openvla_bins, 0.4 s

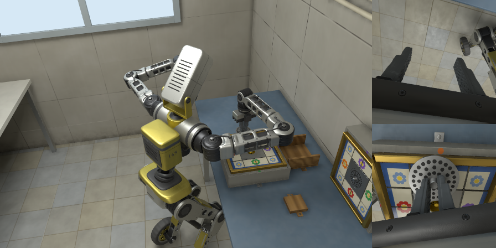R 302 25 1597, 8 79 61, 92 -29 26, 13. L -26 -197 1899, 8 79 61, 13 60 -79, 70. Base. Camera 1161, -8 -79 -61

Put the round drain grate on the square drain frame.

143 173 82 128 128 129 0 128 128 128 128 128 128 163 128 128 128
